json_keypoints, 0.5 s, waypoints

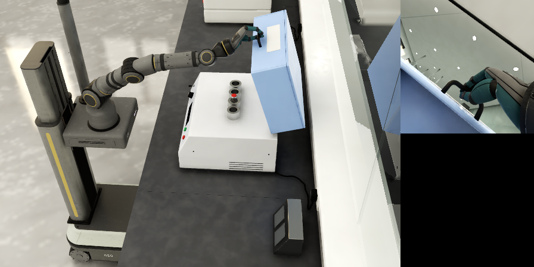R 759 3 529, 95 24 -21, 21 5 98, 0, tips 13 36 104, 18 44 105, 4 40 104. Camera 750 -1607 1489, -11 73 -67, 99 11 -5
{"arm": {"points": [645.5, -25.9, 554.4, 756.9, 2.9, 518.9, 761.1, 3.9, 538.4], "thumb": [13.0, 36.3, 103.6], "index": [17.7, 44.2, 104.7], "middle": [3.9, 40.3, 103.7]}}

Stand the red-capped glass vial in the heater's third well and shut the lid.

{"arm": {"points": [548.4, -31.6, 526.1, 655.6, 2.8, 483.4, 660.9, 4.5, 502.6], "thumb": [15.8, 59.1, 90.6], "index": [16.2, 27.3, 95.7], "middle": [3.7, 33.6, 99.9]}}
